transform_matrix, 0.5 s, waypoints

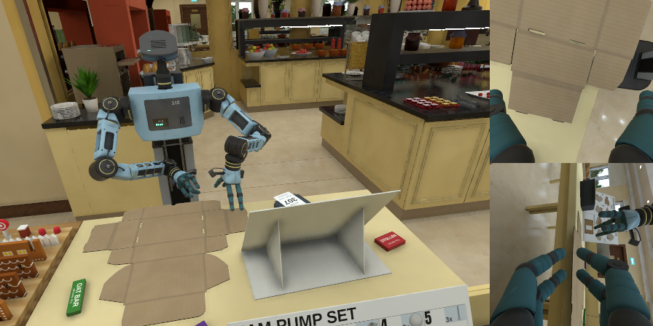R 317 59 814, 88 44 -19, 20 2 98, 14, tips 19 -15 131, 19 15 131, -19 15 131, -19 -15 131. L 506 170 864, 3 -21 -98, -99 -13 0, 112, tips 19 93 114, 19 -94 113, -19 -94 113, -19 94 113. Base. Camera 1465 -18 1491, -87 24 -44, 28 96 -3
right matrix: -0.430 0.201 0.880 0.317 0.900 0.019 0.435 0.059 0.071 0.979 -0.189 0.814; gripper: 0.014; thumb: 0.019 -0.015 0.131; index: 0.019 0.015 0.131; middle: -0.019 0.015 0.131; ring: -0.019 -0.015 0.131
left matrix: 0.126 -0.992 0.030 0.506 -0.970 -0.130 -0.207 0.170 0.209 -0.003 -0.978 0.864; gripper: 0.112; thumb: 0.019 0.093 0.114; index: 0.019 -0.094 0.113; middle: -0.019 -0.094 0.113; ring: -0.019 0.094 0.113
base: 0.000 0.000 0.000

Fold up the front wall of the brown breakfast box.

right matrix: -0.285 0.240 0.928 0.295 0.958 0.029 0.287 0.038 0.042 0.970 -0.238 0.803
left matrix: 0.127 -0.992 0.030 0.506 -0.970 -0.130 -0.206 0.170 0.208 -0.003 -0.978 0.863; thumb: 0.019 0.094 0.113; index: 0.019 -0.095 0.112; middle: -0.019 -0.095 0.112; ring: -0.019 0.095 0.112
